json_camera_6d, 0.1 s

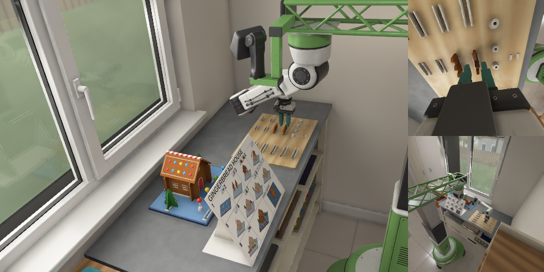R 422 -64 1933, 11 85 52, 89 15 -44, 26. Base. Camera 1052, -11 -85 -52
{"arm": {"position": [0.422, -0.064, 1.933], "rotation": [0.451, -0.504, 0.736, 0.886, 0.155, -0.437], "gripper": 0.026}, "base": [0.000, 0.000, 0.000]}

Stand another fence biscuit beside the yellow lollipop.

{"arm": {"position": [0.424, -0.047, 1.943], "rotation": [0.451, -0.504, 0.737, 0.886, 0.155, -0.437], "gripper": 0.026}, "base": [0.000, 0.000, 0.000]}
